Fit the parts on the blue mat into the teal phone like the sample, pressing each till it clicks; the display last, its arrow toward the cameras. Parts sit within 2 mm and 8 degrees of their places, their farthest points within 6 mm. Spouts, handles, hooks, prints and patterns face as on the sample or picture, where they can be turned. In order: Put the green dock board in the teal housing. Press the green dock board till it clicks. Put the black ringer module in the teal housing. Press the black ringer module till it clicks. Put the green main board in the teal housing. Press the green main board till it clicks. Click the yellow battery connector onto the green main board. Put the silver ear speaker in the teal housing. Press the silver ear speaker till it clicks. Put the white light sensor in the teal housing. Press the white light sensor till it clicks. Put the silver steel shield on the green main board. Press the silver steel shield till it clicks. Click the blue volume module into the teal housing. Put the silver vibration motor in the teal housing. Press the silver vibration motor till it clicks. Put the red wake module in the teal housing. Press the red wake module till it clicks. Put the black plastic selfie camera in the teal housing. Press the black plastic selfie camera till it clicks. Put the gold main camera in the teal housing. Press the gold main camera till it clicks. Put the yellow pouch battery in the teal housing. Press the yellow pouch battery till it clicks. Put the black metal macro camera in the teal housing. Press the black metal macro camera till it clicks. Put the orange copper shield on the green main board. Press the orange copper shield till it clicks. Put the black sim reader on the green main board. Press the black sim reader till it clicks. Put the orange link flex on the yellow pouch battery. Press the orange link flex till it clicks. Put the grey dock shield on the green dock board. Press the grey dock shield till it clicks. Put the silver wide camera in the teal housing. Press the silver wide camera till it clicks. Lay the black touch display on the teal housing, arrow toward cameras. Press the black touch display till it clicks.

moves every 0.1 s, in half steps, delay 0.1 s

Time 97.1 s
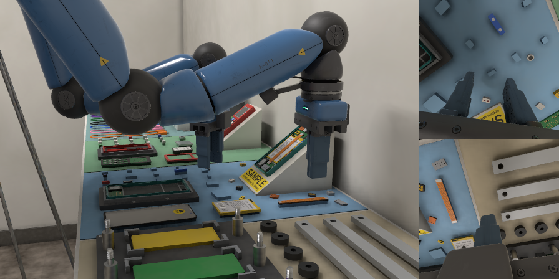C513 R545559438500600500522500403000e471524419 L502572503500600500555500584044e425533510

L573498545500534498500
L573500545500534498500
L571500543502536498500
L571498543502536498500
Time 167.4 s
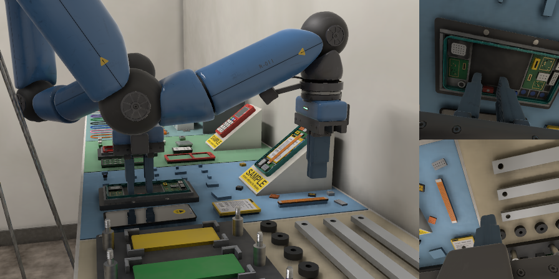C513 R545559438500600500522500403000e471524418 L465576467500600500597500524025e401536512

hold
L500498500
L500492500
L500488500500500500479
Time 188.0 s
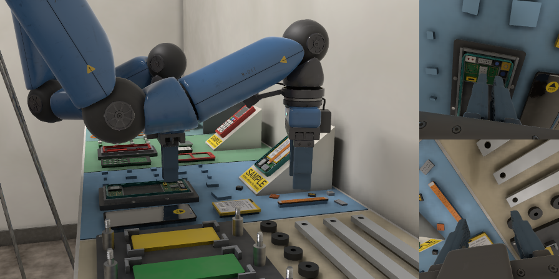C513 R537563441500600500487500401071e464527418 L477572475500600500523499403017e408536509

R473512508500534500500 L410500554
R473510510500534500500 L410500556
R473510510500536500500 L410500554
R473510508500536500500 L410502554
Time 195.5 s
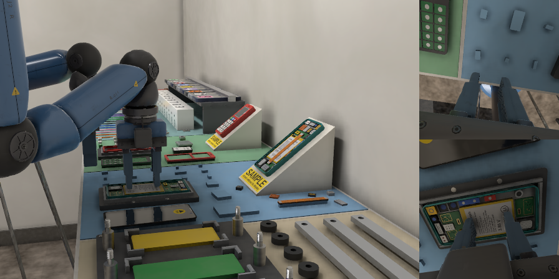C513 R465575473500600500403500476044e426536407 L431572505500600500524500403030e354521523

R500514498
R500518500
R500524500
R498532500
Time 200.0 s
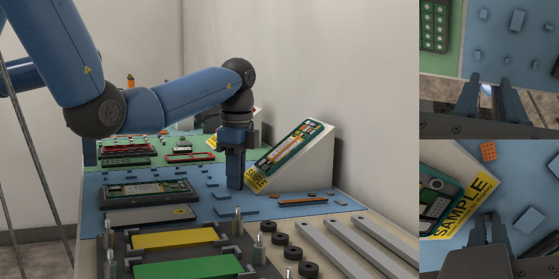C513 R513579484499600500457500409012e454529431 L431572505500600500524500403030e354521523

R500498500
R500484500
R498472500
R490470497500506500500
R480474493498514500500
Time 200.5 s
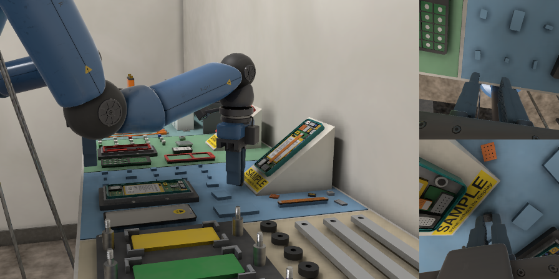C513 R513576484500600500458500409012e454528431 L431572505500600500524500403030e354521523

R471482486498522500500
R461490483500528500500
R455496481500534500500
R451498481500536500500
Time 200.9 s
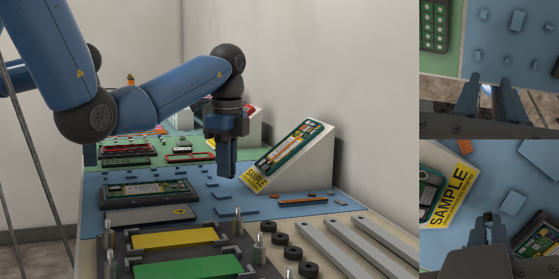C513 R507572482500600500444500417012e450531429 L431572505500600500524500403030e354521523

R451500479500536500500
R451500479500536500500
R451500481500536502500
R453500481500536502500
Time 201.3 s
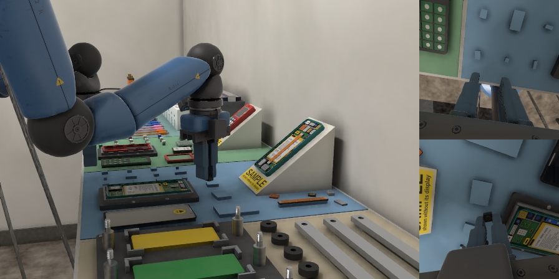C513 R496572478500600500423500436012e442534422 L431572505500600500524500403030e354521523

R453500479500534500500
R451500479500534500500
R455502481500534500500
R461502483500530500500
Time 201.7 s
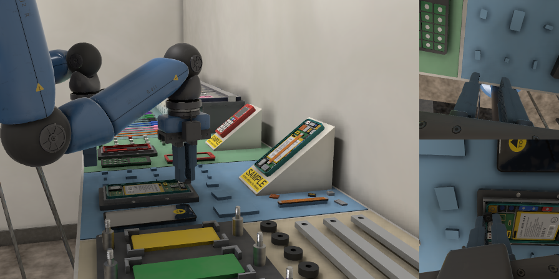C513 R485572473500600500409500458012e434535416 L431572505500600500524500403030e354521523

R471504488500522502500
R480506493500514502500
R490504495
R496502498500502500500
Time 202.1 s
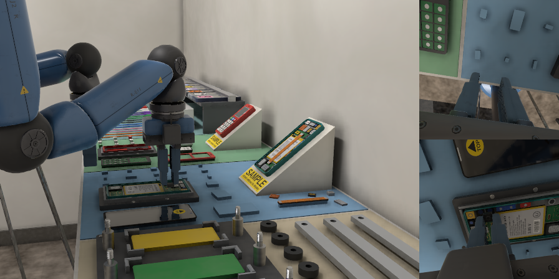C513 R478573471500600500403500475012e430536411 L431572505500600500524500403030e354521523

hold
hold
R502502502500498500500
R502504502500496500500
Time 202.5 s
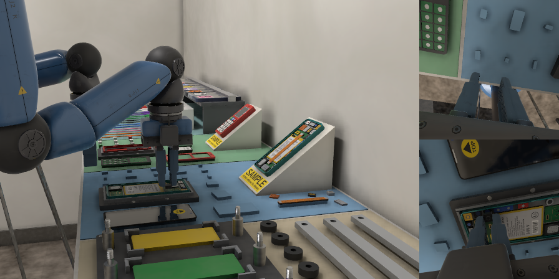C513 R478573471500600500403500476012e430536411 L431572505500600500524500403030e354521523

R500510500500496500500
R500514500
R500512500
R500506500500500500510
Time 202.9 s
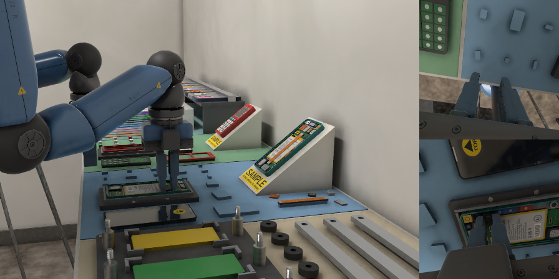C513 R478576471500600500404500474012e430536411 L431572505500600500524500403030e354521523

R500502500500500500506
hold
hold
hold
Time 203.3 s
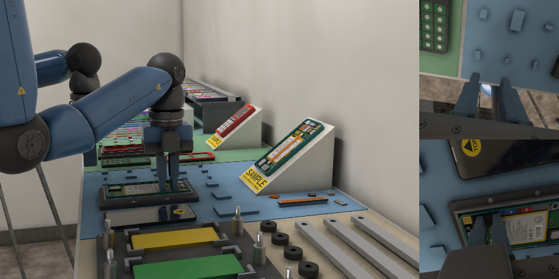C513 R478576471500600500404500474017e429536410 L431572505500600500524500403030e354521523

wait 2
R500494500
R500488500500500500482
R500492498
hold
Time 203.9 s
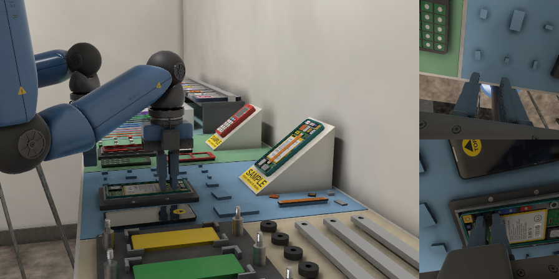C513 R478575471500600500404500474004e430536411 L431572505500600500524500403030e354521523

hold
hold
R500502500
R500506500
R500510498
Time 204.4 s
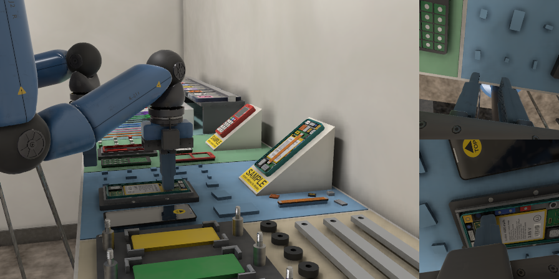C513 R478575470500600500404500474000e430536411 L431572505500600500524500403030e354521523

R500514498
R500518500
R500522500
R500524500
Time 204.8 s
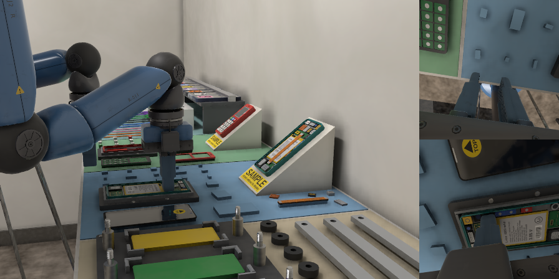C513 R478576470500600500404500474000e429536410 L431572505500600500524500403030e354521523

hold
hold
R500512498
R500500498
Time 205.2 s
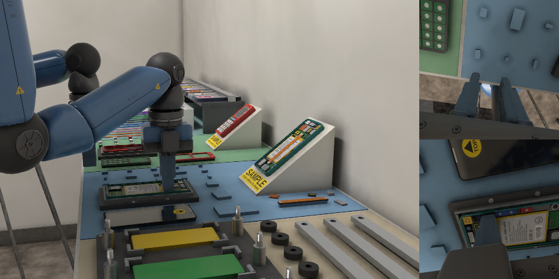C513 R478576470500600500404500474000e429536411 L431572505500600500524500403030e354521523

R500490500
R502482500502498500500
R508478501502492500500
R518484499500486500500
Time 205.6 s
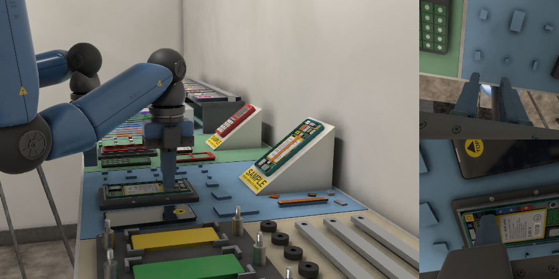C513 R479574470500600500404500472000e430536411 L431572505500600500524500403030e354522523

R530492500500478500500
R542498501500470500500
R548500503500464500500
R550500501500462500500
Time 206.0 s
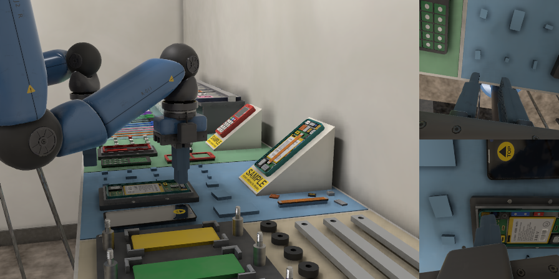C513 R486572470499600500411500455000e433536414 L431572505500600500524500403030e354521523

R550498501500462498500
R550498501500462498500
R550500501500462500500
R552500501500460500500
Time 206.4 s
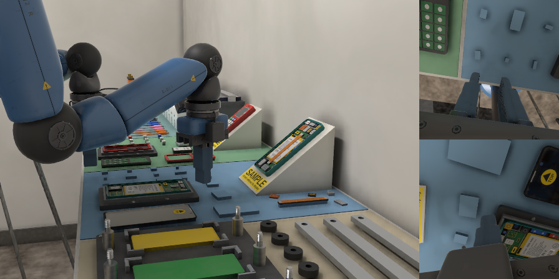C513 R497572471500600500428500431000e439535418 L431572505500600500524500403030e354521523

R552500501500460498500
R550500501500462498500
R550500501500462500500
R550498501500462500500
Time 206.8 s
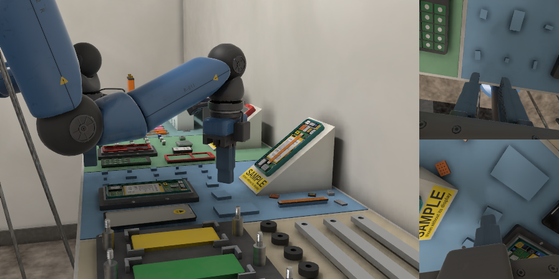C513 R508572471500600500451500413000e446533422 L431572505500600500524500403030e354521523

R550498501500462500500
R550500501500462498500
R550500501500462498500
R550498501500462500500
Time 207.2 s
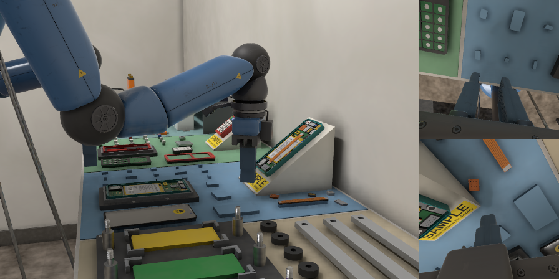C513 R520572471500600500479500402000e454530426 L431572505500600500524500403030e354521523

R552498501500460500500
R550500501500462500500
R546502501500464498500
R542504501500468498500
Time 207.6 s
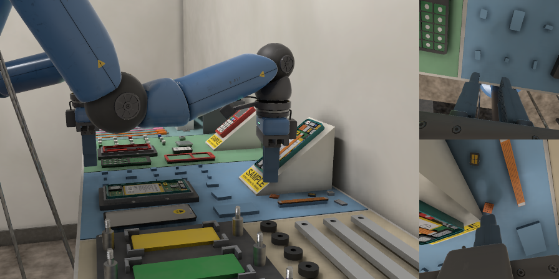C513 R531572471499600500508500400000e463526429 L431572505500600500524500403030e354521523

R532506500500476500500
R520506499500484500500
R510504501
hold
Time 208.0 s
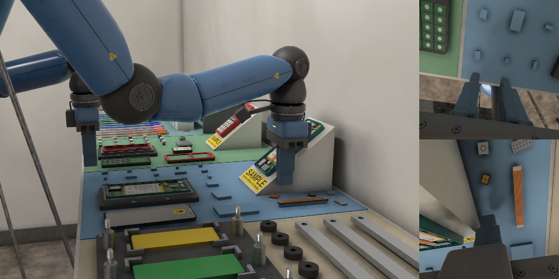C513 R537574471499600500524500403000e468522431 L431572505500600500524500403030e354521523

R500498500
hold
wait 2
R502502500503498490500
R504504502505498480500
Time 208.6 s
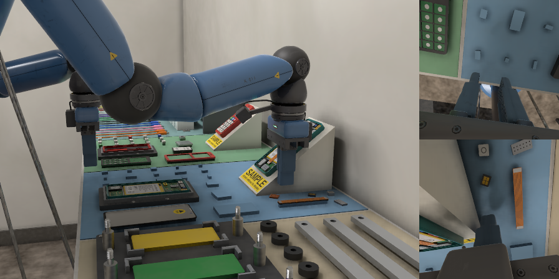C513 R537573471500600500524500403000e468522431 L431572505500600500524500403030e354521523

R504504502506500476500
R506504502506500476500
R506506502506500476500
R506506502505500478500
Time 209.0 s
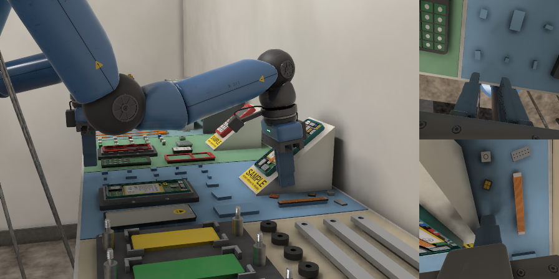C513 R538574471516599504524500403000e461527428 L431572505500600500524500403030e354521523

R504516502
R502526500502500496500
R500522498
R498510498
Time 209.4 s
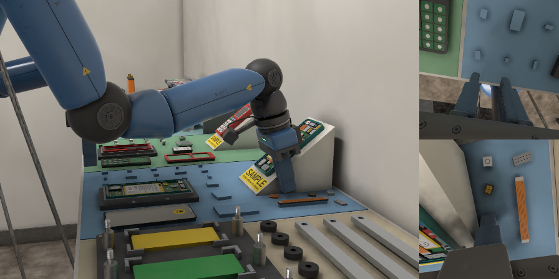C513 R539578472526596506525500403000e457529426 L431572505500600500524500403030e354521523

R496502500
R490500497
R482500495
R476500494
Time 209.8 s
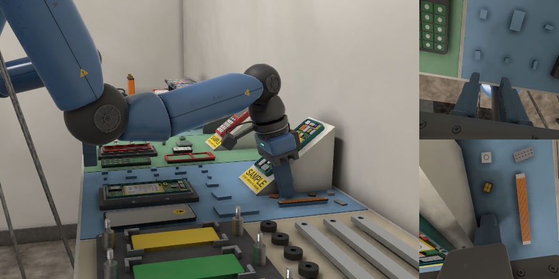C513 R538579471526596507524500403000e456530425 L431572505500600500524500403030e354521523

R472500494
R472502492
R472502492
R476502492
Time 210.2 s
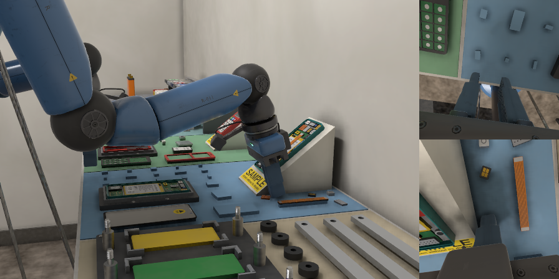C513 R533579470526596507524500403000e451531423 L431572505500600500524500403030e354521523

R482500495
R488500497
R498498500
R504492500
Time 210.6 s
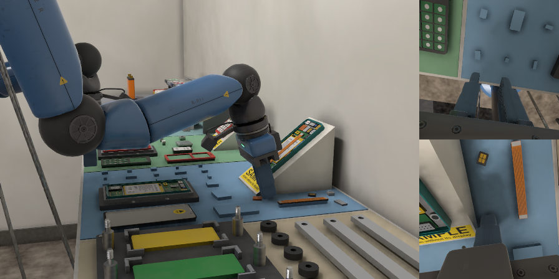C513 R529579469526596507524500403000e448533421 L431572505500600500524500403030e354521523

R504478502
R502468500498500502500
R498476500497500510500
R496490500495500518500
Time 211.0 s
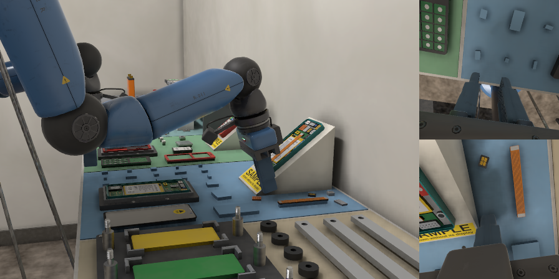C513 R529575469525597506524500403000e449532422 L431572505500600500524500403030e354521523

R496500498495500522500
R496500498494500524500
R494500498492500524500
R488500499495500522528
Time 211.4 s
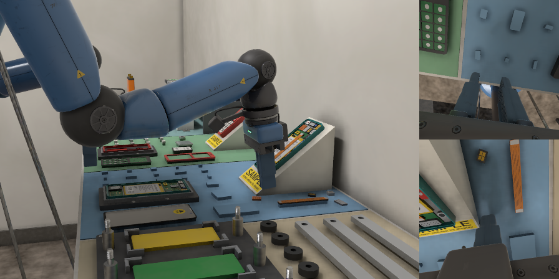C513 R528574469510599503524500403000e456529425 L431572505500600500524500403030e354521523

R466496496497500514500
R448494495
R460496495
R484498499
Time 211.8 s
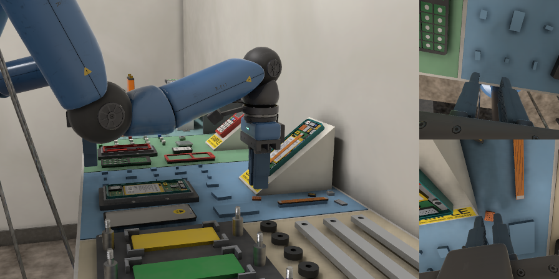C513 R522574468500600500524500403022e456529426 L431572505500600500524500403030e354521523

hold
hold
hold
hold
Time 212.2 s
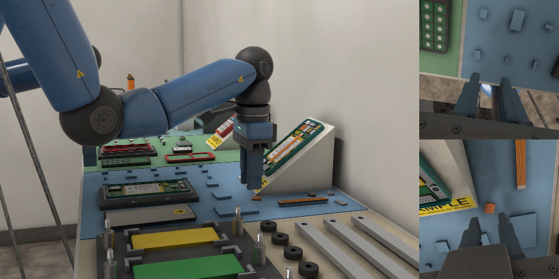C513 R520573468500600500525500403028e454530425 L431572505500600500524500403030e354521523

hold
hold
hold
R500500500500472500503
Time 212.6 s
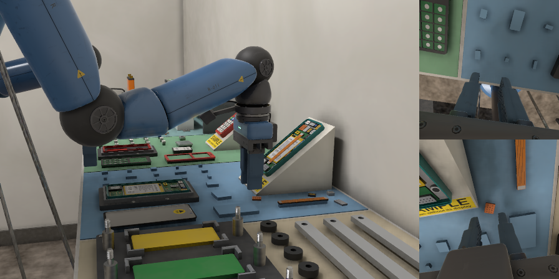C513 R520573468500600500525500403028e454530425 L431572505500600500524500403030e354521523

R500500500500440500500
R500500500500420500500
R500500500500408500500
R500500500500404500500
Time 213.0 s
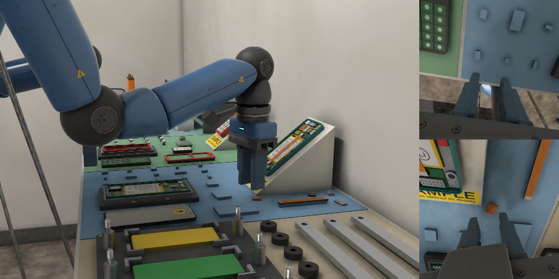C513 R520574468500600500559500419031e454530425 L431572505500600500524500403030e354521523

R500500500500408500500
R506498498500430500500
R512498495500452500500
R512500495500468500500
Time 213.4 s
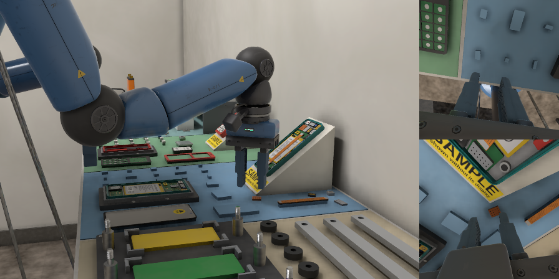C513 R520573468500600500596500471031e455530425 L431572505500600500524500403030e354521523

R508500497500478500500
hold
R502500500500498498500
hold
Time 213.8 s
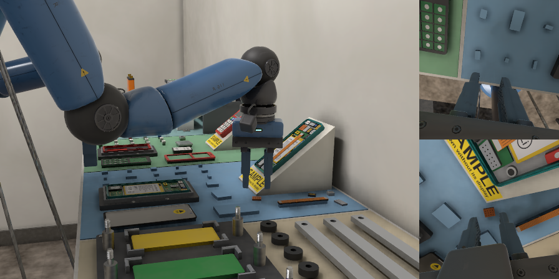C513 R522573467500600500599500488031e456529425 L431572505500600500524500403030e354521523

R500498500500500500500
hold
R500502500
R500516500
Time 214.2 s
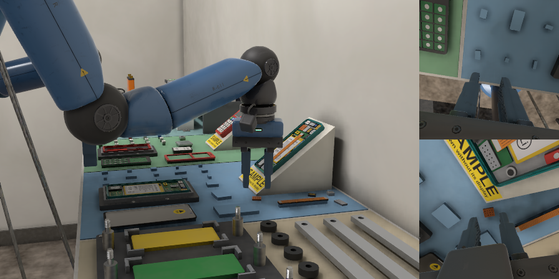C513 R522573467500600500599500488031e456529425 L431572505500600500524500403030e354521523

R500526500500498500500
R500526500
R498522500
R498514500
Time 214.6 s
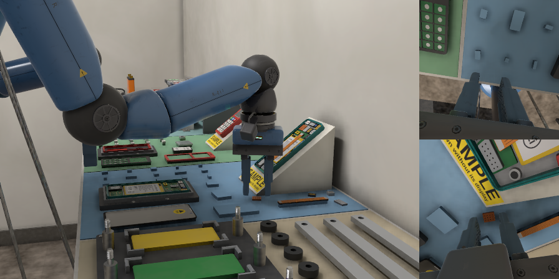C513 R522578467500600500599500489031e456530425 L431572505500600500524500403030e354521523

R500508500
hold
hold
R500498500500500500469
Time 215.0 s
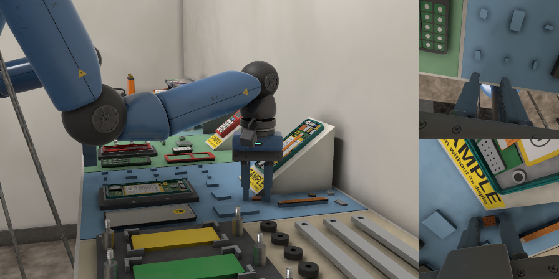C513 R522580467500600500599500489031e455530425 L431572505500600500524500403030e354521523

hold
hold
hold
hold
hold
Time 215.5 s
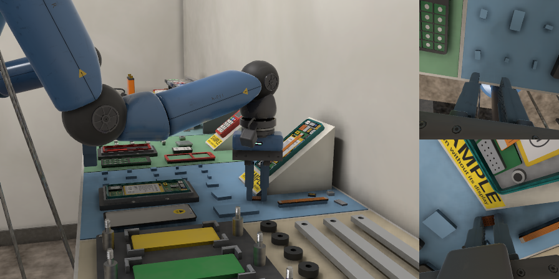C513 R522580467500600500599500489017e455530425 L431572505500600500524500403030e354521523

R500498500
R500482498
R498466500500502500500
R490466501500508500500
R482472505500514500500
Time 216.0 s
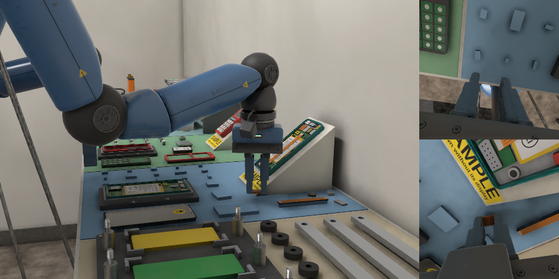C513 R522575467500600500599500488017e455530425 L431572505500600500524500403030e354521523

R471482508500522500500
R461490511500530500500
R457496513500534500500
R453500515500536502500
